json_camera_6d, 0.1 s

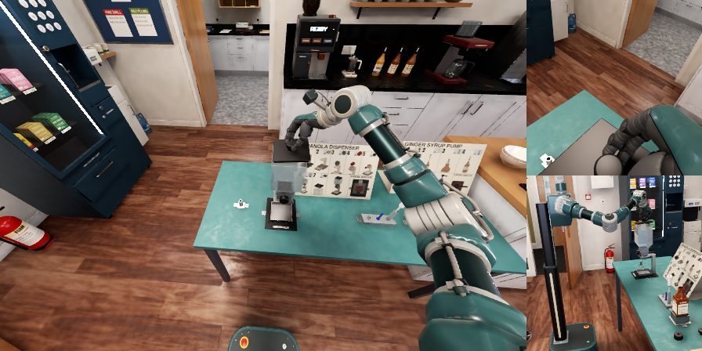R 98 -107 603, -38 74 56, -27 -67 70, 22, tips 15 27 124, 23 65 125, 5 64 125, -11 43 55, -22 42 51. Base. Camera 820, 0 -69 -73
{"arm": {"position": [0.098, -0.107, 0.603], "rotation": [-0.885, -0.116, -0.452, -0.268, -0.666, 0.696], "gripper": 0.022, "thumb": [0.015, 0.027, 0.124], "index": [0.023, 0.065, 0.125], "middle": [0.005, 0.064, 0.125], "ring": [-0.011, 0.043, 0.055], "little": [-0.022, 0.042, 0.051]}, "base": [0.000, 0.000, 0.000]}

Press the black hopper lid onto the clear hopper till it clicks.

{"arm": {"position": [0.098, -0.106, 0.603], "rotation": [-0.885, -0.116, -0.451, -0.268, -0.666, 0.696], "gripper": 0.007, "thumb": [0.019, 0.057, 0.113], "index": [0.021, 0.049, 0.120], "middle": [0.005, 0.051, 0.119], "ring": [-0.011, 0.044, 0.055], "little": [-0.022, 0.041, 0.051]}, "base": [0.000, 0.000, 0.000]}
